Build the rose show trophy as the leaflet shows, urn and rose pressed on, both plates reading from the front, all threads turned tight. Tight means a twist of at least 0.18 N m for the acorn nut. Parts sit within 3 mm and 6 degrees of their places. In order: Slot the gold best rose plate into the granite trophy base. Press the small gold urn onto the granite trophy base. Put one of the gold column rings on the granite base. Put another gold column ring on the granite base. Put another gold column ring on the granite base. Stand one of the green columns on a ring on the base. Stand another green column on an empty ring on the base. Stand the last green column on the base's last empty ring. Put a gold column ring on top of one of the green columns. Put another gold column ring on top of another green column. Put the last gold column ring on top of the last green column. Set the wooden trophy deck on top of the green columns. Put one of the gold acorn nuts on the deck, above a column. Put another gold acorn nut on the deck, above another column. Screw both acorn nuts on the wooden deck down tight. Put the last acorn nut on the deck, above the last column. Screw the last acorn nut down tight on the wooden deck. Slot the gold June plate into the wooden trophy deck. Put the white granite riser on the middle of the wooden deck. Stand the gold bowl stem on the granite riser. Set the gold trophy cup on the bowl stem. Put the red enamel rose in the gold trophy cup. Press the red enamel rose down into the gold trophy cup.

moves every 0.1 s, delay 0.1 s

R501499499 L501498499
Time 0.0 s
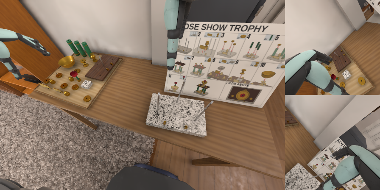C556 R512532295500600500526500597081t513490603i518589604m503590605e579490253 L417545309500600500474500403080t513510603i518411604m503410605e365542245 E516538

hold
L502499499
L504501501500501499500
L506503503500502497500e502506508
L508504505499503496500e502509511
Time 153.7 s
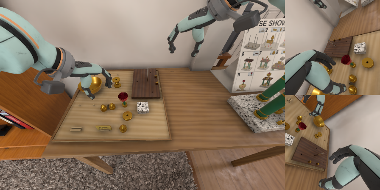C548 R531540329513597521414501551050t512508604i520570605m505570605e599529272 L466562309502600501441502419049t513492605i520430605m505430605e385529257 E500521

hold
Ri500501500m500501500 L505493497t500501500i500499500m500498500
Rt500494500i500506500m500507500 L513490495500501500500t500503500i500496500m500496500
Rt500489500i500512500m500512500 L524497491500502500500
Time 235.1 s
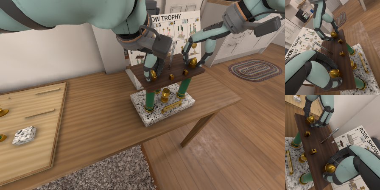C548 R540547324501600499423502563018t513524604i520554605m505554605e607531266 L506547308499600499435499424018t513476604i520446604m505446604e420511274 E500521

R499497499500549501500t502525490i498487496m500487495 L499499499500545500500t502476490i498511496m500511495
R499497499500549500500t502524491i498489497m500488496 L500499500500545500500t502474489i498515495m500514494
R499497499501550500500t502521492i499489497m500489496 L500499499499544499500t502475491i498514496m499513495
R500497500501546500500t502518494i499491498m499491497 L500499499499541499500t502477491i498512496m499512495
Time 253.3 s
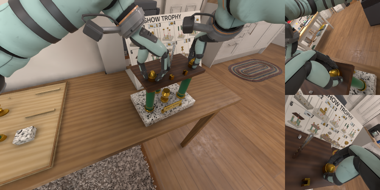C548 R540547324500600500519500598018t511523604i519555605m505554604e601516265 L506547308500600500401500515018t515476604i520446605m505445605e424529282 E500521

Rt504513497m500497499 L500499499t496491497
Lt496490497
hold
hold
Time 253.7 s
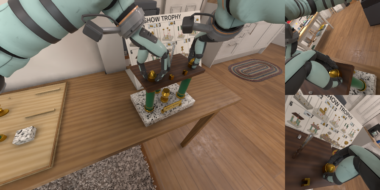C548 R540547324500600500519500598018t512523604i519555605m505554604e600515265 L506547307500600500401500515018t514477604i520447605m505445605e423529282 E500521

hold
R499498500499491500500t502507498i500497499m500498499 L500498501500492500500t499494499i500501500m500502499
R499498500499481500500t500501500i500499500m500499500 L500499501500483501500t500499500i500501500m500501500
R499498500499469499500t500499500i500501500m500501500 L500499501500471501500t500501500i500499500m500499500
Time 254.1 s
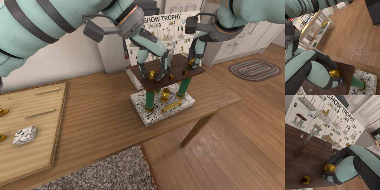C548 R540547324500600500510501600019t512523605i519555605m505554604e601516265 L506547308500600500400500506019t513477604i520446605m506445605e423529282 E500521

R499499500500457499500t499499500i500502500m500502500 L500498500500460500500t500502500i500498500m500498500
R500499499500453500500t500499500i500503500m500503500 L500498499500456500500
R500498499500452500500i500502500 L500498498500455500500
R500498499500452501500i500501500m500501500 L500498498501455499500
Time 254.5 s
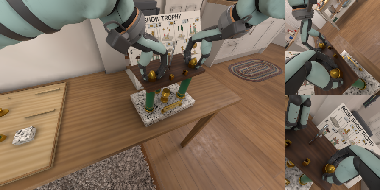C548 R539547324501600499448501586024t512520605i519557605m505556605e608525263 L506547308499600499414498448023t513480604i520444605m506443605e418520278 E500521

R500499499500452501500t499500499i500499500 L499498499501455499500
R500499499499452500500 L499498499500455500500
R500499499499456500500t500499500i501500500 L500498499500458500500i500499500
R499498499500473500500i500501500m500501500 L500498499501474500500
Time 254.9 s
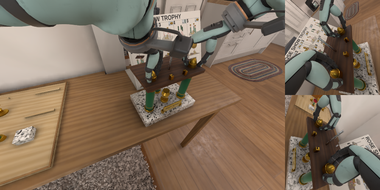C548 R540547324501600500404501529024t512520604i519557605m505557605e605532268 L506547308500600499467499406023t513480604i520444605m506443605e423505272 E500521

R499498499500491500500t501500500i500501500 L499498498501491501500
Rm501501501 L499498498
hold
L499498499500500500500t500498500
hold
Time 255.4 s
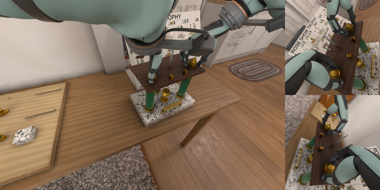C548 R540547325500600500401500514026t513520604i520558605m506558605e602533271 L506547308500600500482500402024t513480604i520443605m506443605e428500270 E500521

R499499499501504500500t500504500i500496500m500496500 L499498499500504500500t500499500i500501501m500501501
R499499499501512500500t501508498i500496499m500495498 L499499499500512500500t500490498i499503499m500503499
R499499499500524500500t500501500i500499500m500497500 L500499498499523500500t502478493i498509497m499509497
R499498499500538500500t501505499i500498499m500497499 L499499498499535500500t503467486i498515495m499514494
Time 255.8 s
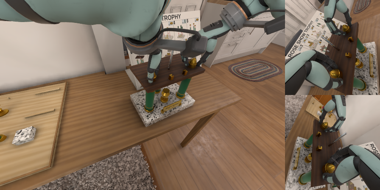C548 R540547325500600500404500527021t512522604i520556605m506555605e603533270 L506547308499600500469500405020t513478604i520445605m506445605e426502271 E500521

R499498498500546500500t502517495i499492498m499492497 L499499499500543499500t503472488i498512496m499512495
R499498498500548500500t504529489i498486496m499487494 L499498500500545499500t502472488i498514495m500513494
R499498499500548500500t505531487i498485495m499485493 L499498500500545500500t502474489i498513496m500512495
R499497499500548500500t505529488m499486494 L500498500500545500500t501476490i499512496
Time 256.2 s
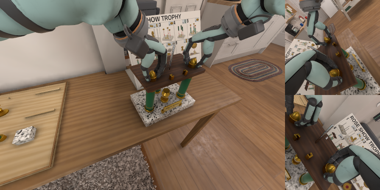C548 R540547324501600499444501583018t511524604i520554605m505554605e608528264 L506547308499600500418499443017t514476604i520446605m505446604e418515276 E500521

R499497499501548500500t505526490i498488496m499488495 L500498500499545499500t501478492i499511497m500510496
R499498499501548500500t505523492i498490497m500489496 L500498499499546499500t500481493i498509497m500508497
R500497500501537500500t504519494i499492498m501491497 L500498499500536499500t499484495i498508498m500507498
R500497499500518499500t504515495i499494498m501493497 L501499499500517499500t499486496i499506498m500506498
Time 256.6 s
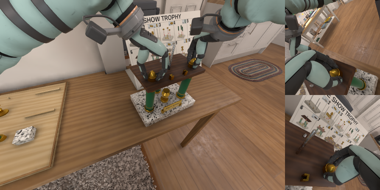C548 R540547324500600500512500599017t511524604i520554605m505553605e603518264 L506547308500600500400500506018t514476604i520445605m505446604e421527281 E500521

Rt503512497i499495499m500495498 Lt498487496m500505498
Rt503509498i499497499m500497498 L500498499t498488496m500504498
Rt503507498 Li499505499
Rm500497499 Lt499484495i498507498m500506498
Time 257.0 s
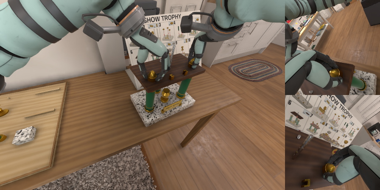C548 R540547324500600499521501598019t512523604i520555605m505554605e600515265 L506547308500600500401500515018t514477604i520445605m505446604e424529282 E500521

Rt503509498i499496499m500496499 Lt499482495i498508498
R499497499t503514496i499493498m500494498 Lt499481494i499509497m500507497
Rt503516496m500493498 Lt499480494i499510497m500508497
Ri499492498 Lt499481494
Rm500493497
Rt503514496m500493497 Lt500483495i498508498
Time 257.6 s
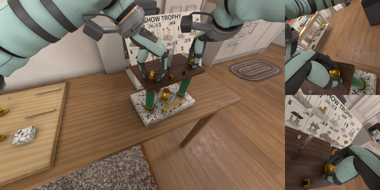C548 R540547324501600499520501598018t512524604i520554605m505554605e600515265 L506547308500600500401500515018t513476604i520446605m505446605e424529282 E500521

R499498499500499500500t503510497i499495498m500495498 L500498499500499500500t500487496i499506498m500505498
R499498499500492500500t501503499i499498499m500499499 L500499499500493500500t500496499i500502499m500502499
R498498499500482501500t500499500i500501500m500501500 L500499499500484500500t500501500i501500500m500499500
R498498499500468501500i500502500m500502500 L500498499500471500500t500501500i500498500m500498500
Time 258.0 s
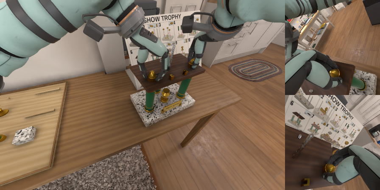C548 R540547324501600499515501599019t512523604i520554605m505554605e601516265 L506547308500600500400500510018t513477604i520446605m505446605e423529282 E500521

R499498499500457500500t500499500i500503500m500501500 L500498499500461500500t500501500i500498500m500498500
R501498499500453500500t500498500i500503500m500502500 L500498499500457500500i500498500m500498500
R501499499500452500500 L500498499500456500500
R501499499500451501500 L500498498500456500500
